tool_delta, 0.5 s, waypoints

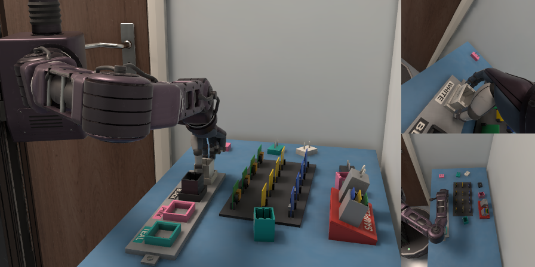R 3 358 925, 3 100 -1, 28 0 96, 56, tips 13 5 105, 20 73 105, 6 73 105, -8 34 52, -18 33 47. Base. Camera 400, 0 29 96, 100 2 0

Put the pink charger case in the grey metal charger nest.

R451503455500494496496t500505500i500498500m500498500r500500503l500500502
